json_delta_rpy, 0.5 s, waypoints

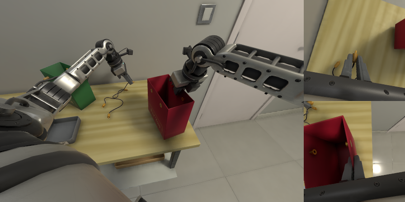R 481 162 171, 24 33 -91, 82 -58 0, 3. L 509 451 98, 31 -28 -91, -68 -73 0, 11. Base. Head 33 44. Camera 109 45 474, 61 40 -69, 55 -84 0

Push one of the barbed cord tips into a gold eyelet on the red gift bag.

{"right": {"position": {"x": 6.2, "y": -15.7, "z": -3.6}, "rotation": {"roll": -0.1, "pitch": 0.2, "yaw": -15.1}, "grip": 0.00}, "left": {"position": {"x": -44.1, "y": -77.7, "z": 49.1}, "rotation": {"roll": -0.1, "pitch": -0.2, "yaw": -4.2}, "grip": 0.00}, "head": {"pan": -0.1, "tilt": -0.1}}
